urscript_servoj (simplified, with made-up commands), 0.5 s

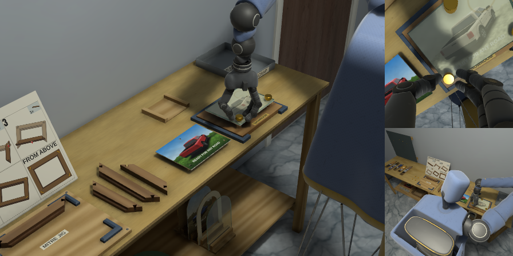R joints 109 28 -121 129 -63 0 -46, 562 -96 69, 0 0 -100, -62 -79 0, 30, tips 0 -27 176, 15 25 178, -15 26 178. Torso joints 650. Base. Camera -494 1402 1253, 53 -63 -56, -76 -65 0
servoj([1.9061, 0.4952, -2.1158, 2.2499, -1.0960, -0.0019, -0.8039])
rq_move(205)
set_thumb([0.000, -0.027, 0.176])
set_index([0.015, 0.025, 0.178])
set_middle([-0.015, 0.026, 0.178])
set_torso([0.650])
set_base([0.000, 0.000, 0.0000])

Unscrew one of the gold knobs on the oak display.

servoj([1.8706, 0.5086, -2.0686, 2.2471, -1.1460, -0.0115, 0.1782])
set_base([0.000, 0.000, -0.0003])
